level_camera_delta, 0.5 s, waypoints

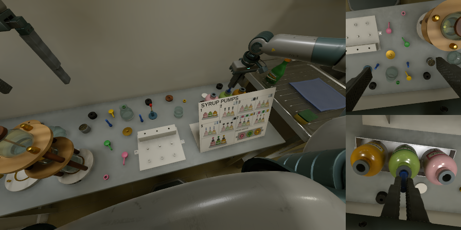R 352 496 561, -3 99 14, -98 0 -21, 10. L -354 210 248, 0 100 0, -97 0 -26, 128. Base. Head -15 55. Camera 1490, 0 82 57, 100 0 0

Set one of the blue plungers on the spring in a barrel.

R500514500499500500490 L501500502 B500500500 E500500
